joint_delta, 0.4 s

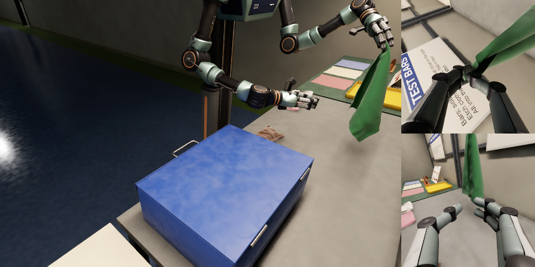R joints -17 15 98 102 -51 -5, 454 -129 1076, 59 80 -14, 81 -59 -1, 20, tips 0 -19 146, 12 18 147, -12 18 146. L joints 19 -7 112 34 -82 -66, 604 61 1274, 61 -64 -47, 8 64 -76, 0, tips 0 0 144, 12 0 146, -12 -2 146. Torso joints 945. Base. Camera 698 -1059 1458, -56 63 -54, 75 67 0

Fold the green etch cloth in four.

R498502508497502508499t500500500i500501501m500500500 L505498503498494503500t500474481i500522486m500524486 T496 B500500500
